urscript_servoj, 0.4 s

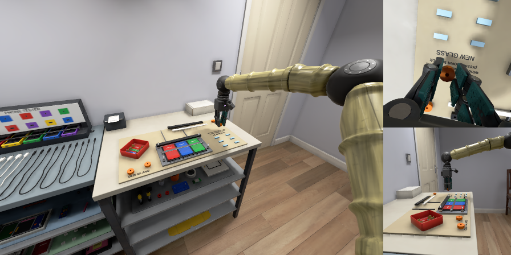R joints 124 27 47 74 -53 -76 16, 897 -218 75, 0 0 -100, -26 97 0, 24. Torso joints 401. Camera 140 -5 475, 87 -4 -50, -5 -100 0
servoj([2.1701, 0.4756, 0.8139, 1.2993, -0.9258, -1.3343, 0.2816])
rq_move(200)
set_torso([0.401])

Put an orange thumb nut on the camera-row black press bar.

servoj([2.1582, 0.4806, 0.9458, 1.4278, -1.0056, -1.3601, -0.2322])
rq_move(208)
